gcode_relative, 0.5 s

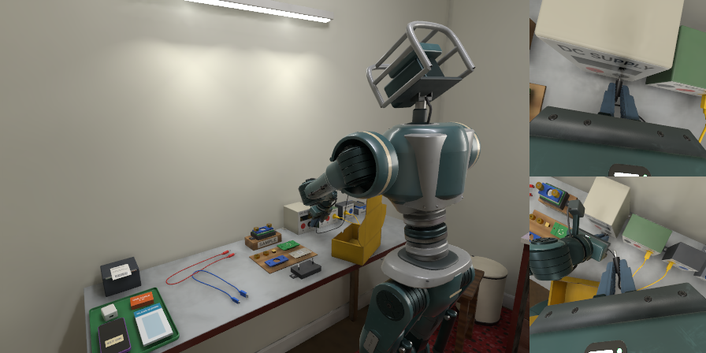R 523 -184 236, 38 32 -87, 65 -76 0, 10. L 584 -67 52, 50 2 -87, 3 -100 0, 10. Base. Camera -489 831 629, 84 -49 -23, -51 -86 -4

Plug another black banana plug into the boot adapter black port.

T1 G91 G1 X0.0 Y0.0 Z0.0 A0.0 B0.0 C0.0 S0.0
T2 G91 G1 X11.3 Y0.6 Z0.0 A0.0 B0.0 C0.0 S0.2
